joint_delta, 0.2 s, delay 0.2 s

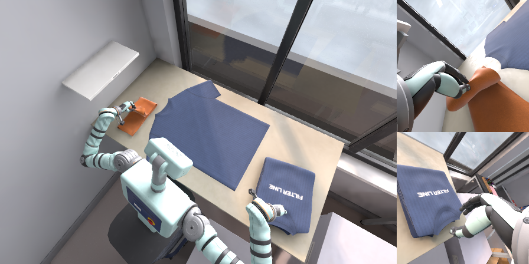R joints -55 92 118 126 145 -142 127, 353 -442 242, 0 0 -100, 68 -73 0, 43, tips 13 12 104, 18 67 105, 3 67 105. L joints -24 50 73 132 98 -78 30, 363 525 96, 37 6 -93, -92 -15 -37, 0, tips 15 -36 102, 18 -49 106, 4 -47 104. Torso joints 92. Base. Camera 109 -282 1151, 33 32 -89, 64 -76 -3

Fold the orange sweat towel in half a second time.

R499500502500502499501499t500500500m500500500 L499393517547519499432500t504469480i498527485m500510494 B500500500
